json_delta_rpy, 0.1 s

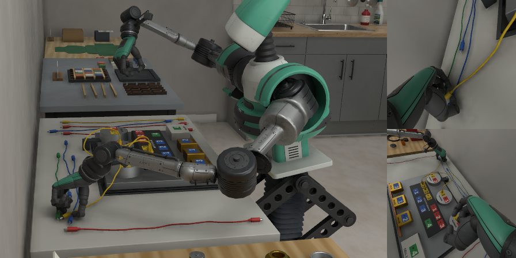R 397 -372 262, -41 15 -90, 76 61 -24, 11, tips 17 28 106, 18 65 107, 7 44 74, -10 41 66, -22 39 59. L 659 174 0, 20 18 -96, -69 73 -1, 11, tips 17 -28 107, 18 -66 108, 6 -44 74, -10 -40 66, -21 -39 59. Base. Camera 705 1623 680, -24 -93 -29, -97 24 4

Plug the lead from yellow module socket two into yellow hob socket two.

{"left": {"position": {"x": 1.4, "y": 0.9, "z": -0.3}}}
